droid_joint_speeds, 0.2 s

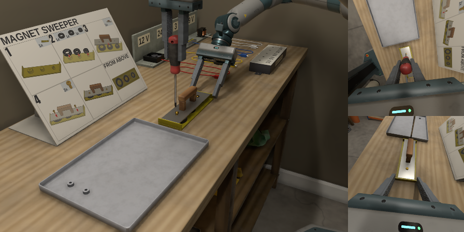R joints 93 52 -109 115 -75 32 -29, 569 -106 22, 13 69 -71, 98 -19 0, 75. L joints 130 18 -124 93 129 -72 131, 604 83 203, 0 0 -100, 96 -28 0, 32. Torso joints 628. Camera 338 875 473, 28 -83 -48, -95 -32 0

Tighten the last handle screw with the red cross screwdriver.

[0.00, 0.00, 0.00, 0.00, 0.00, 0.00, 0.00, 0.49, 0.00, 0.00, 0.00, 0.00, 0.00, 0.00, 0.00, 1.00, 0.000]
